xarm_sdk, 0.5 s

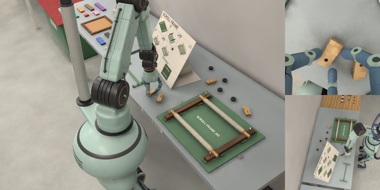R 285 204 28, 0 0 -100, 17 -99 0, 39, tips 0 -29 145, 23 13 145, -23 13 145. Base. Camera -274 -829 1047, 33 67 -66, 86 -51 -10
arm.set_servo_cartesian([285.4, 204.3, 28.1, 179.8, 0.0, 9.6])
arm.set_gripper_position(231)
arm.move_thumb(0.0, -29.1, 145.4)
arm.move_index(22.8, 13.0, 145.2)
arm.move_middle(-23.2, 13.3, 145.2)
base.move(0.0, 0.0, 0.0)

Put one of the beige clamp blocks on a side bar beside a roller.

arm.set_servo_cartesian([285.7, 204.3, 18.1, 179.9, -0.1, 9.6])
arm.set_gripper_position(256)
arm.move_thumb(0.0, -27.5, 146.3)
arm.move_index(23.9, 13.9, 146.0)
arm.move_middle(-24.1, 14.0, 146.4)
base.move(0.0, 0.2, 0.0)
